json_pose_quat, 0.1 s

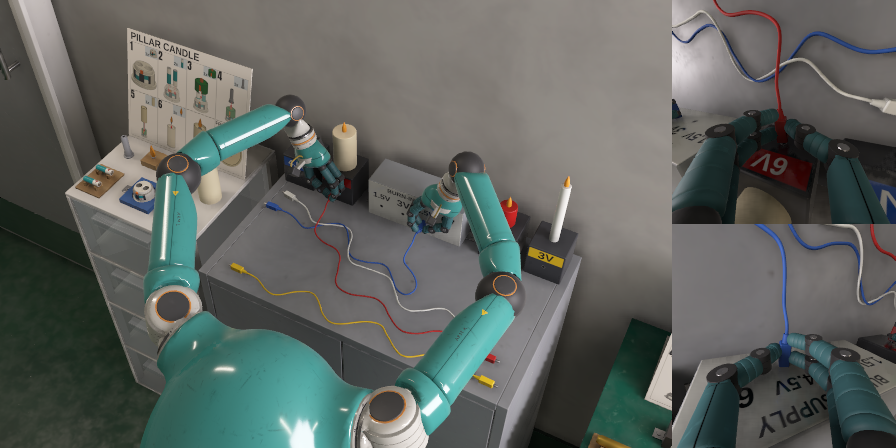R 637 -28 49, -1 38 -92, -12 92 38, 5, tips 0 -11 144, 12 11 146, -12 12 146. L 632 215 48, 0 -40 -92, 9 91 -40, 6, tips 0 9 144, 12 -14 146, -12 -14 146. Base. Camera -561 -539 1424, 59 36 -72, 50 -87 -3
{"right": {"position": [0.637, -0.028, 0.049], "rotation": [0.008, -0.059, 0.979, 0.195], "gripper": 0.005, "thumb": [0.000, -0.011, 0.144], "index": [0.012, 0.011, 0.146], "middle": [-0.012, 0.012, 0.146]}, "left": {"position": [0.632, 0.215, 0.048], "rotation": [0.010, 0.043, 0.978, -0.204], "gripper": 0.006, "thumb": [0.000, 0.009, 0.144], "index": [0.012, -0.014, 0.146], "middle": [-0.012, -0.014, 0.146]}, "base": [0.000, 0.000, 0.000]}

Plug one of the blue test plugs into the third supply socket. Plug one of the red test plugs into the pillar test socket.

{"right": {"position": [0.646, -0.028, 0.049], "rotation": [0.019, -0.057, 0.979, 0.196], "gripper": 0.000, "thumb": [0.000, 0.016, 0.128], "index": [0.012, -0.010, 0.135], "middle": [-0.012, -0.010, 0.135]}, "left": {"position": [0.644, 0.216, 0.048], "rotation": [0.015, 0.042, 0.978, -0.204], "gripper": 0.000, "thumb": [0.000, -0.017, 0.128], "index": [0.012, 0.009, 0.136], "middle": [-0.012, 0.009, 0.136]}}
